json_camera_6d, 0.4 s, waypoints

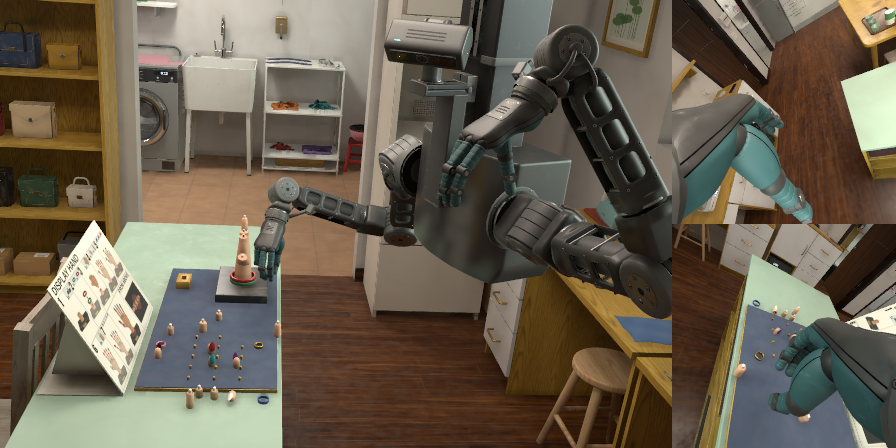R -172 131 1926, -6 94 33, -31 29 -91, 31, tips 15 24 124, 24 69 126, 7 70 125, -10 41 65. L 205 -48 1036, -7 93 35, 89 -10 44, 96, tips 15 12 123, 21 -106 124, 4 -106 125, -13 -107 122. Base. Camera 980, 7 -93 -35
{"right": {"position": [-0.172, 0.131, 1.926], "rotation": [0.950, 0.155, -0.270, -0.305, 0.292, -0.906], "gripper": 0.031, "thumb": [0.015, 0.024, 0.124], "index": [0.024, 0.069, 0.126], "middle": [0.007, 0.070, 0.125], "ring": [-0.010, 0.041, 0.065]}, "left": {"position": [0.205, -0.048, 1.036], "rotation": [-0.445, -0.345, 0.827, 0.893, -0.101, 0.438], "gripper": 0.096, "thumb": [0.015, 0.012, 0.123], "index": [0.021, -0.106, 0.124], "middle": [0.004, -0.106, 0.125], "ring": [-0.013, -0.107, 0.122]}, "base": [0.000, 0.000, 0.000]}

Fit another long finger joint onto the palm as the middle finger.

{"right": {"position": [-0.150, 0.236, 1.896], "rotation": [0.994, 0.040, 0.104, 0.085, 0.339, -0.937], "gripper": 0.031, "thumb": [0.015, 0.024, 0.124], "index": [0.024, 0.069, 0.126], "middle": [0.007, 0.070, 0.125], "ring": [-0.010, 0.040, 0.066]}, "left": {"position": [0.205, -0.047, 1.036], "rotation": [-0.444, -0.345, 0.827, 0.893, -0.101, 0.438], "gripper": 0.096, "thumb": [0.015, 0.012, 0.123], "index": [0.021, -0.106, 0.124], "middle": [0.004, -0.106, 0.125], "ring": [-0.013, -0.107, 0.122]}, "base": [0.000, 0.000, 0.000]}
